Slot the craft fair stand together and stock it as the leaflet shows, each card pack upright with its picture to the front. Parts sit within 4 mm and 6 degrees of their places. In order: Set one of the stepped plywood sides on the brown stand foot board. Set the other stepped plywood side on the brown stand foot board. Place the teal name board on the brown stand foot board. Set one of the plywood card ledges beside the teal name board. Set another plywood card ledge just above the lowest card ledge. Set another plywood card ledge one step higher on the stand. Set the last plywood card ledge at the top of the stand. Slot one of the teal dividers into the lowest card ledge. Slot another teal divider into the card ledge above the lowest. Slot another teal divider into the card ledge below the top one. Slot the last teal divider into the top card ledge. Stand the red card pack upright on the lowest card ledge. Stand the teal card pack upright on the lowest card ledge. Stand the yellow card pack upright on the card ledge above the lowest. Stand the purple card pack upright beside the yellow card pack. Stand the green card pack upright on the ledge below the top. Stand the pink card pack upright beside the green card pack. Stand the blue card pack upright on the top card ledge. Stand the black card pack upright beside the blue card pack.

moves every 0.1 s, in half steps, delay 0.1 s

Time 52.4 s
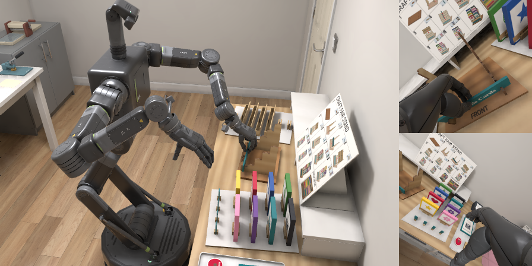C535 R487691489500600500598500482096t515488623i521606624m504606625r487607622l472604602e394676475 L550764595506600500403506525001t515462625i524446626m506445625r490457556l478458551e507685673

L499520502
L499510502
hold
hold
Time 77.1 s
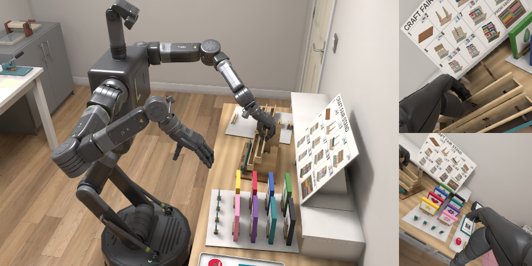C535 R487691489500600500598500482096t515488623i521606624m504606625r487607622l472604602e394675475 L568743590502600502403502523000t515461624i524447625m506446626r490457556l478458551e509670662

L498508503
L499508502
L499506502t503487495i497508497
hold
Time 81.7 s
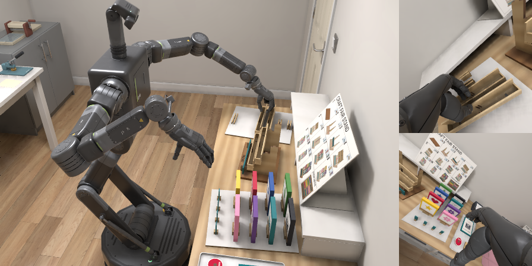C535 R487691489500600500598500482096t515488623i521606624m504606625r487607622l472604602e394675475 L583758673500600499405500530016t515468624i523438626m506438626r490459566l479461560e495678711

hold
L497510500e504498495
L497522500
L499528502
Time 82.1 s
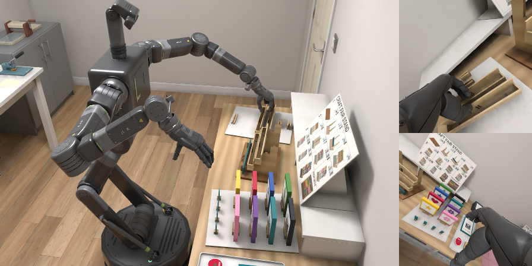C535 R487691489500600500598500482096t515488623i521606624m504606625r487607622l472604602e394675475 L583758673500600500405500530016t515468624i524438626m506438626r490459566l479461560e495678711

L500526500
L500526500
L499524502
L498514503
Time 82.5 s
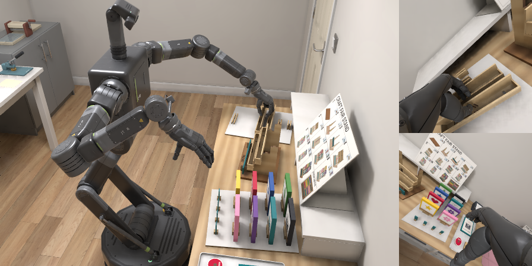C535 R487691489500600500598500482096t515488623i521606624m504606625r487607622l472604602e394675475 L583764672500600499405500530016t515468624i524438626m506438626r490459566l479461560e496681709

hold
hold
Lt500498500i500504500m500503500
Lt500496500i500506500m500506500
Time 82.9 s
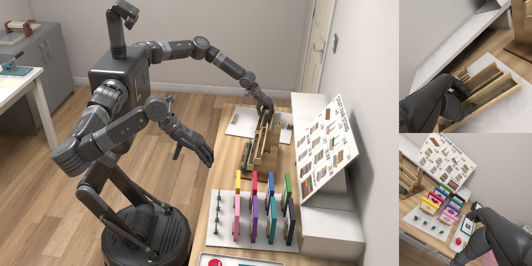C535 R487691489500600500598500482096t515488623i521606624m504606625r487607622l472604602e394675475 L582766673500600500405500530016t515468624i524438626m506438626r490459566l479461560e496682709

Lt500496500i500506500
Lt500496500i500506499m500506499
Lt500496500i500506499m500506499
Lt500496500i500506500m500505500
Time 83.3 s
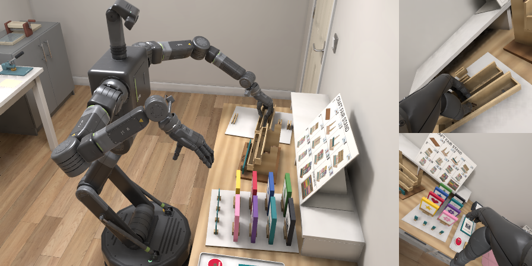C535 R487691489500600500598500482096t515488623i521606624m504606625r487607622l472604602e394675475 L582766673500600500405500530004t515464624i524445625m506445625r490459566l479461560e496682709

Lt500498500i500503500m500502500
Lt500496498i499501499m500501499r500500499
Lt501491496i499503497m500503497r500500497l500500498
Lt501487495i498505497m499505497l501500497
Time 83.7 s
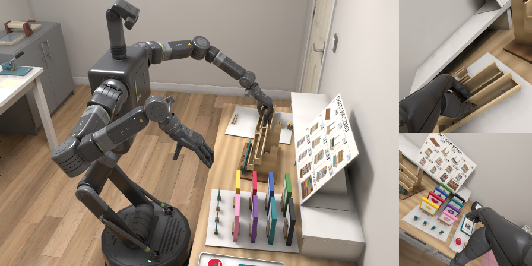C535 R487691489500600500598500482096t515488623i521606624m504606625r487607622l472604602e394675475 L582766673500600500405500530001t515463624i524447626m506447625r490459566l479461560e496682709

Lr500500497
Lt501489497r500500497l501499497
Lr500500497
Lr500500497l500500498
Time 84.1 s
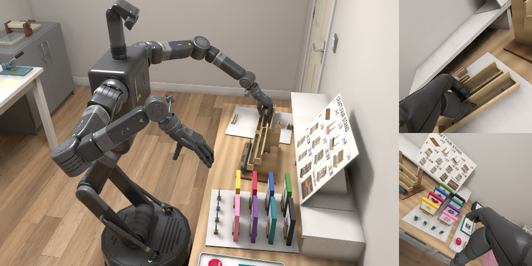C535 R487691489500600500598500482096t515488623i521606624m504606625r487607622l472604602e394675475 L582766673500600500405500530000t515461624i523446625m506447625r490459562l479460556e496682709

Lr500500497l500500498
hold
Lr500499497l500499498
L500494500
L500478500
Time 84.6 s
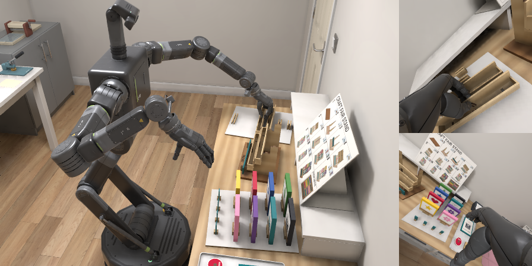C535 R487691489500600500598500482096t515488623i521606624m504606625r487607622l472604602e394675475 L582766673500600500405500530000t515461624i523446625m506447625r490459559l479460553e496682709

L499454502r499499499l500499499
L499420502
L497394500e487442525
L497382490r500499499l500499499
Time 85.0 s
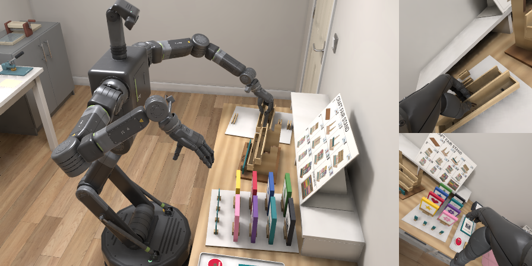C535 R487691489500600500598500482096t515488623i521606624m504606625r487607622l472604602e394675475 L583759673500600500405500530000t515461624i523446625m506447625r490458557l478459552e495679711

L494390478
L491410451
L489426424
L485446402e518464466
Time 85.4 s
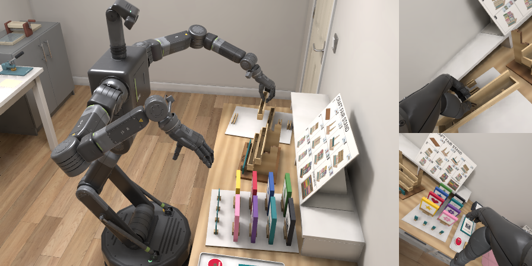C535 R487691489500600500598500482096t515488623i521606624m504606625r487607622l472604602e394675475 L582737668500600499405501530000t515461624i523446625m506447625r490457556l478458551e493668714

L485458389e526466452
L483466382501500498500e530474443
L483466372e533478432
L481468371e530478425
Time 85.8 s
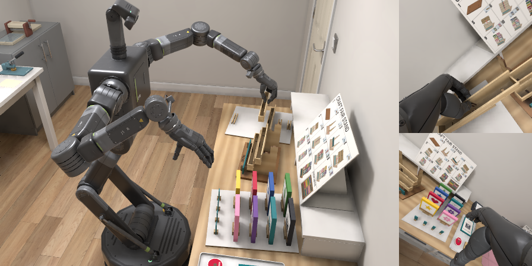C535 R487690489500600500598500482096t515488623i521606624m504606625r487607622l472604602e394675475 L580728647501600500405501530000t515461624i523446625m506447625r490457556l478458551e498662705

L481468368498498499500e529478417
L479466370e526478412
L479464370e522480407
L481468378500500497500e518484406
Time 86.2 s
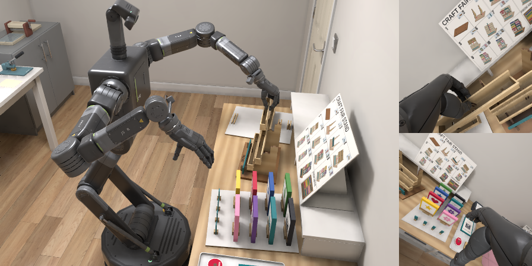C535 R487691489500600500598500482096t515488623i521606624m504606625r487607622l472604602e394675475 L576722621501600500404502529000t515461624i523446625m506447625r490457556l478458551e504658689

L483474385e512490407
L484484394e508498409
L485496402498498499500e506508412
L489520437e504514438
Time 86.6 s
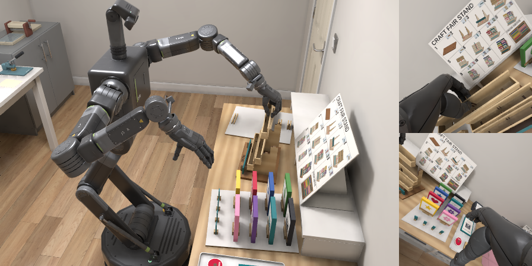C535 R487691489500600500598500482096t515488623i521606624m504606625r487607622l472604602e394675475 L574718597503600500404502529000t515461624i523446625m506447625r490457556l478458551e507655671

L493540475
L499534502
hold
hold
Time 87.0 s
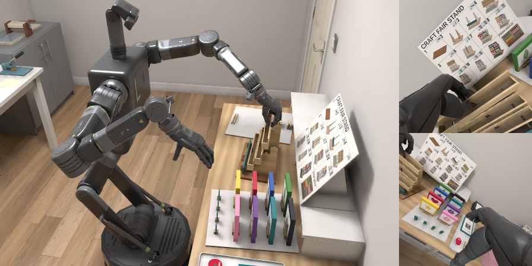C535 R487691488500600500598500482096t515488623i521606624m504606625r487607622l472604602e394675475 L572724588503600499404503528000t515461624i523446625m506447625r490457556l478458551e508659663

hold
hold
hold
L504508501502502504500t500490496
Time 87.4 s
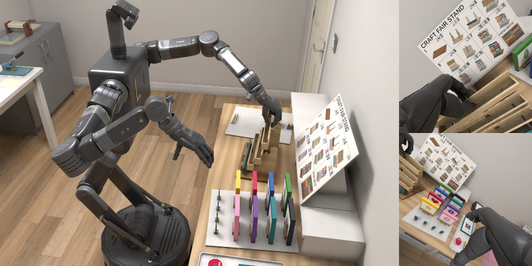C535 R487691489500600500598500482096t515488623i521606624m504606625r487607622l472604602e394675475 L573724588503600499404503528000t515461624i523446625m506447625r490457556l478458551e508659663

L512520501502504507500
L513528500502504507500
L511530498
L507530498
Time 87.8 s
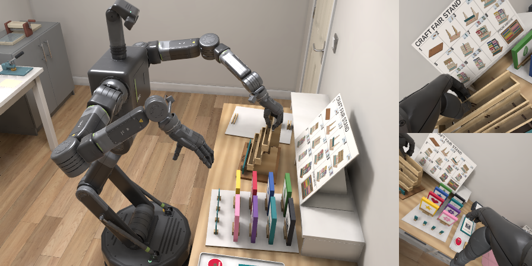C535 R487691489500600500598500482096t515488623i521606624m504606625r487607622l472604602e394675475 L574727588499600501405499530000t515461624i523446625m506447625r490457556l478458551e508662661

L502530501
L499516502
hold
hold
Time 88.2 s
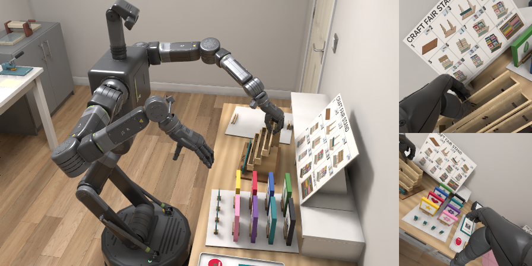C535 R487691489500600500598500482096t515488623i521606624m504606625r487607622l472604602e394675475 L575733587499600501405499530000t515461624i523446625m506447625r490457556l478458551e508666659

hold
L499498502501500498500
L499500502501498498500
hold
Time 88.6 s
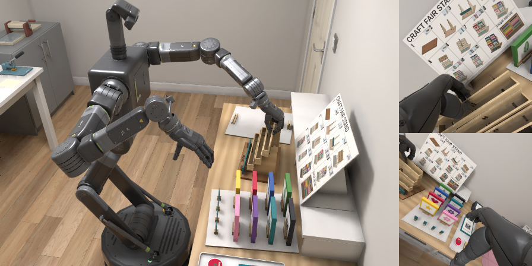C535 R487691489500600500598500482096t515488623i521606624m504606625r487607622l472604602e394675475 L576733587499600501405499530000t514461624i523446625m506447625r490457556l478458551e508666659

hold
L498502503
L498506503
L498508503
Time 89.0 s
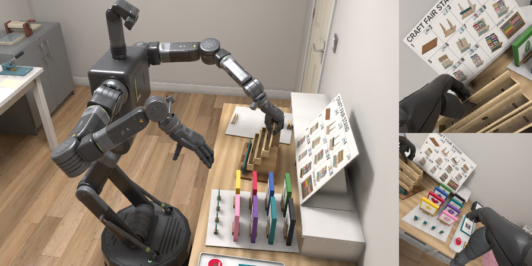C535 R487691489500600500598500482096t515488623i521606624m504606625r487607622l472604602e394675475 L576733587500600501404499530000t514461624i523446625m506447625r490457556l478458551e508666658

L500508503
hold
hold
hold
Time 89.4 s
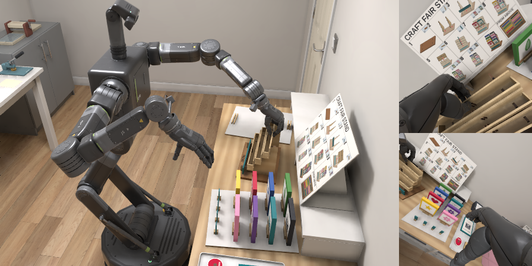C535 R487691489500600500598500482096t515488623i521606624m504606625r487607622l472604602e394675475 L576735587500600501404500530000t514461624i523447625m506447625r490457556l478458551e508668658

hold
hold
Lt500495499i500503499m500503499
Lt500501500i500501500m500501500
Li500499500m500499500
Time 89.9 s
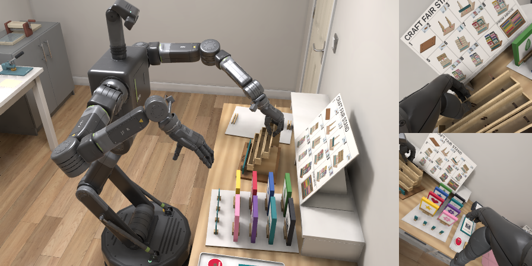C535 R487691489500600500598500482096t515488623i521606624m504606625r487607622l472604602e394675475 L576735587500600501404499530000t514461624i523447625m506447625r490457556l478458551e508668658

Lt500501500i500498500m500498500
Lt500501500i500497500m500497500
Lt500502500i500497500m500497500
Lt500505500i500494500m500494500r500500503l501502502
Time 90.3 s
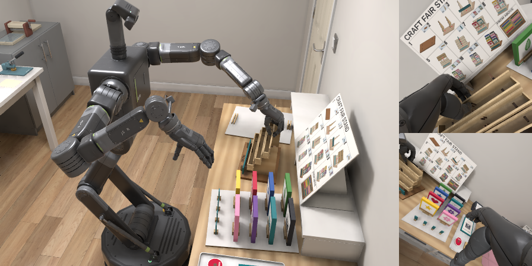C535 R487691489500600500598500482096t515488623i521606624m504606625r487607622l472604602e394675475 L576736587500600501404499530005t514464624i523444625m506444625r490457556l478458551e508668658

Lm500494500r500501504l500501503
Li500496500r500503505l501502506
Lt501501500r500502506l500501504
Lm501499500r500500504
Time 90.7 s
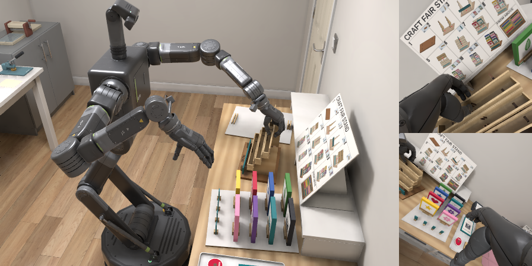C535 R487691489500600500598500482096t515488623i521606624m504606625r487607622l472604602e394675475 L576736587500600501404499530015t514468624i523439625m506438625r490459561l478460555e508668658

L498498503r500499503l500500502
Li500499500r500500502
hold
Lr500501501l500500501
L499494502r500500501
L499476502
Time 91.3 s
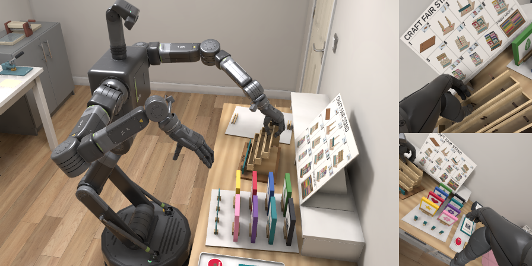C535 R487691489500600500598500482096t515488623i521606624m504606625r487607622l472604602e394675475 L576736587500600501404499530016t515468624i523438625m507437625r490460565l478460558e508668658

L498452503l501500501e500468497
L500424510500500500500e498456506
L503412522l501501501e496452519
L511430553
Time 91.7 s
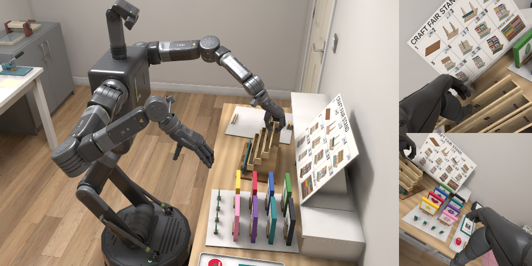C535 R487691489500600500598500482096t515488623i521606624m504606625r487607622l472604602e394675475 L576728588500600501404499529016t515468624i523437625m507437625r490460566l479460559e508662659

L516462582
L523496604
L525518608
L527532615e493514577
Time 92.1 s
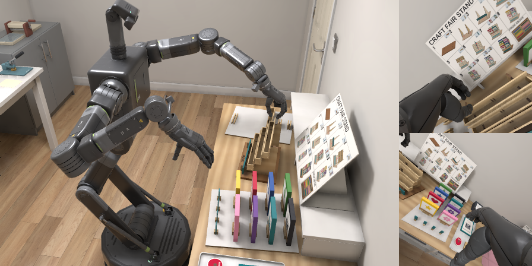C535 R487691489500600500598500482096t515488623i521606624m504606625r487607622l472604602e394675475 L579719601500600501404500529016t515468624i523437625m507437625r490460566l479461560e508658671

L527536617e490516574
L527538622e487524575
L525540623e485528571
L528538623498502499500e485530564
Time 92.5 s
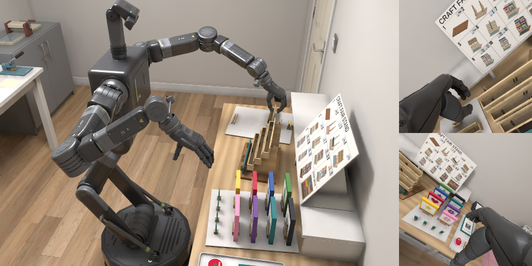C535 R487691489500600500598500482096t515488623i521606624m504606625r487607622l472604602e394675475 L584726624500600501404499530016t515468624i523437625m507437625r490460566l479461560e506662686

L528538623e482528558
L526538619
L524536612
L524538605
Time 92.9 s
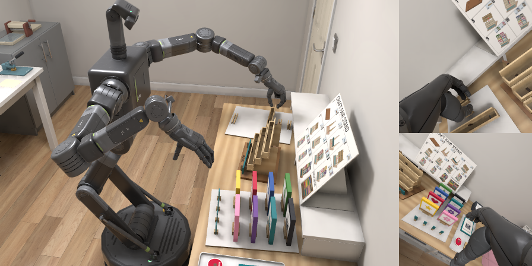C535 R487691489500600500598500482096t515488623i521606624m504606625r487607622l472604602e394675475 L589734648500600501405500531016t515468624i523437625m507437625r490460566l479461560e502668698

L521546595
L516564576
L511578553
L505576526e502542484
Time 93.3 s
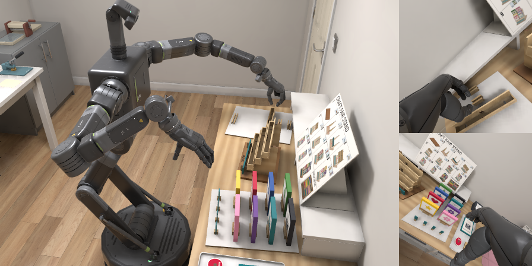C535 R487691489500600500598500482096t515488623i521606624m504606625r487607622l472604602e394675475 L594744667500600501405500530016t515468624i523437625m507437625r490460566l479461560e500676702

L503564510
L499534502
L497514500
hold
